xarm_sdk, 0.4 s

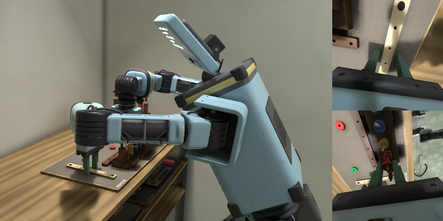R 442 62 133, 0 0 -100, -100 1 0, 25. L 525 186 27, 0 0 -100, 5 100 0, 40. Base. Camera -96 1141 573, 32 -91 -26, -94 -34 5
right.set_servo_cartesian([441.6, 61.9, 133.2, 179.9, -0.3, -90.4])
right.set_gripper_position(191)
left.set_servo_cartesian([524.7, 185.5, 26.7, 179.9, 0.1, 177.0])
left.set_gripper_position(307)
base.move(0.0, 0.0, 0.0)

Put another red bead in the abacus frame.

right.set_servo_cartesian([442.1, 62.6, 87.8, 179.9, -0.2, -90.4])
right.set_gripper_position(0)
left.set_servo_cartesian([525.5, 186.1, 26.7, 180.0, 0.1, 177.0])
base.move(0.0, -0.2, 0.0)
